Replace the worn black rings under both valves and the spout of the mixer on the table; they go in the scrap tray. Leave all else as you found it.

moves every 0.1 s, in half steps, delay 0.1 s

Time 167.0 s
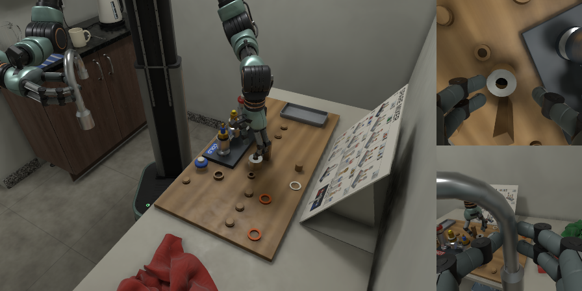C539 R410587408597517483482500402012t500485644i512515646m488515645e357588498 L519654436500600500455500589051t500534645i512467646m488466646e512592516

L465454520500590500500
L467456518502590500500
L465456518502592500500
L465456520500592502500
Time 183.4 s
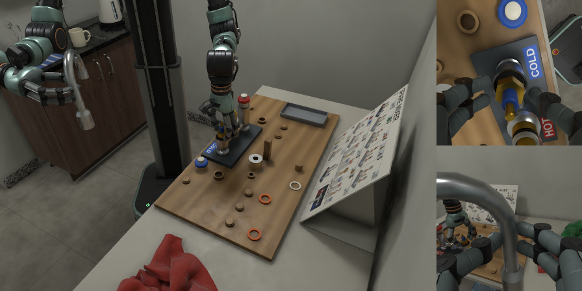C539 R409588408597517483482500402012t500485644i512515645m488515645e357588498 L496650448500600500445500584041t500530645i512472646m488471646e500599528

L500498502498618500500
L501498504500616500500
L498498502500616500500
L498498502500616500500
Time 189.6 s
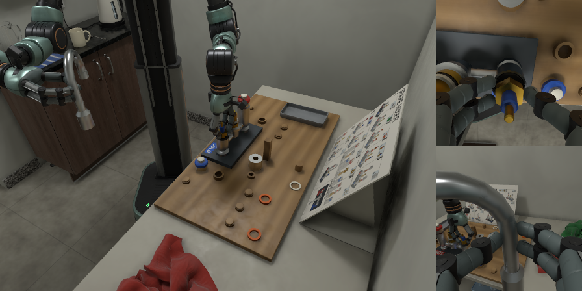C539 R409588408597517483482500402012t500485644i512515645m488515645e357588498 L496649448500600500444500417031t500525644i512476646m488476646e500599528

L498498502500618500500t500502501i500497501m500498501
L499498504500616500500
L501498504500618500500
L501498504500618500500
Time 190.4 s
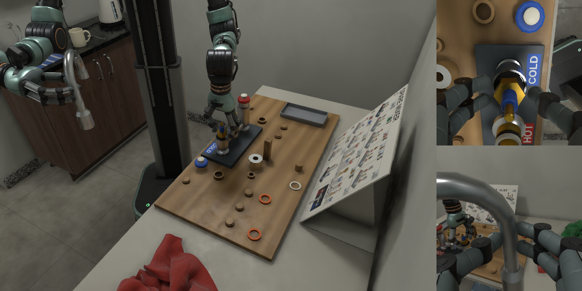C539 R409588408597517483482500402012t500485644i512515645m488515645e357588498 L496649448500600500423500564041t500530645i512471647m488471647e500599528

L501498504500616500500
L501498504500618500500
L500498502500618500500
L500496502500620500500
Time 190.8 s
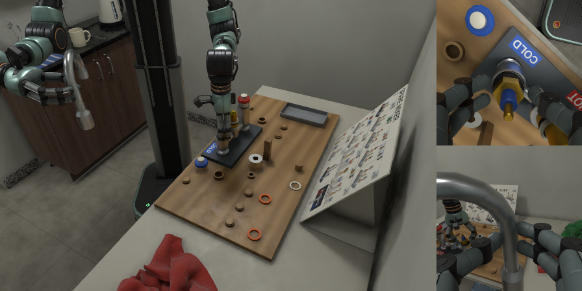C539 R409588408597517483482500402012t500485644i512515645m488515645e357588498 L496649449500600500497500600041t500530645i512471647m488471647e500599528

L500496502500618500500
L500498502500620500500
L500498502500616500500
L500498502498618500500
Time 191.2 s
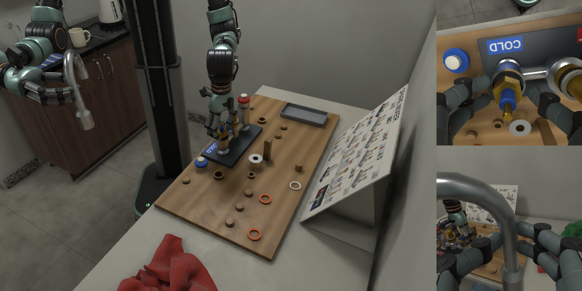C539 R409588408597517483482500402012t500485644i512515645m488515645e357588498 L496649448500600500574500567041t500530645i512471647m488471647e500599528

L498498502500616500500
L498498502500618500500
L498498500500618500500
L500498502500616500500
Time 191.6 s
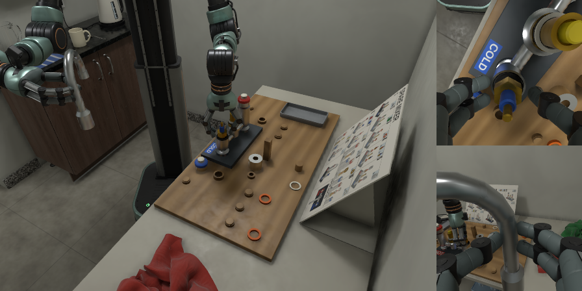C539 R409587408597517483482500402012t500485644i512515645m488515645e357588498 L496649448500600500599500488041t500529645i512471647m488471647e500599528

L500498502500608500500
L500498502500588500500
L498498502498554500500
L498498502
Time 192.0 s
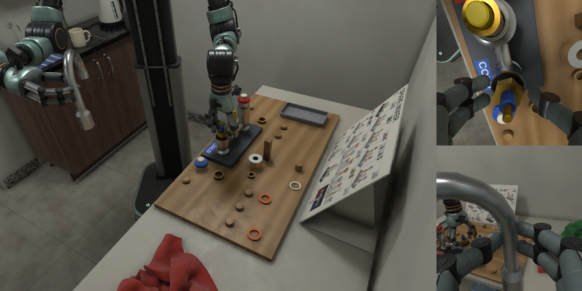C539 R409588408597517483482500402012t500485644i512515645m488515645e357588498 L496649448500600500559500420041t500530645i512471647m488471647e500599528

hold
hold
L500498502500498498500t500492500i500509500m500509500
L500498502500496498500t500496499i500503499m500503499
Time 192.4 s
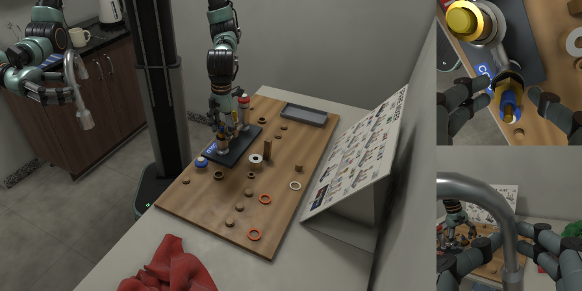C539 R409587408597517483482500402012t500485644i512515645m488515645e357588498 L496649448500600500557500418041t500529645i512471647m488471647e500599528

L498498502500494500500t500484495i500513496m500513496
L498498502500492500500t500495500i500506500m500506500
L500498502500494500500i500503501m500503501
L500496502500490500500t500493498i500505499m500505499
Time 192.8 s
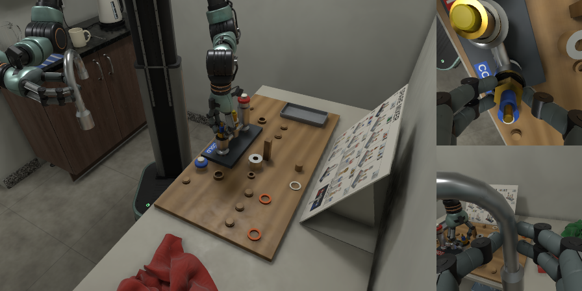C539 R409588408597517483482500402012t500485644i512515645m488515645e357588498 L496649448500600500560500420025t500521644i512479646m488479646e500599528

L500498502500466500500t500478490i500517493m500517493
L500500502500436500500t500466480i500527487m500528487
L501498504500408500500t500466479i500527487m500527487
L501496506500394500500t500465480i500529487m500527488
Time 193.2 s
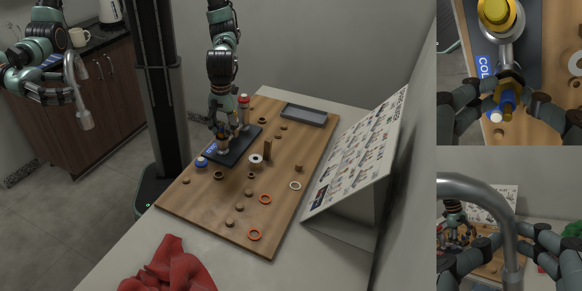C539 R409588408597517483482500402012t500485644i512515645m488515645e357588498 L496649448500600500582500443020t500519644i512480646m488482645e500599528

L501496506498384500500
L499494506498382500500
L499494504500384500500
L499494504500384500500
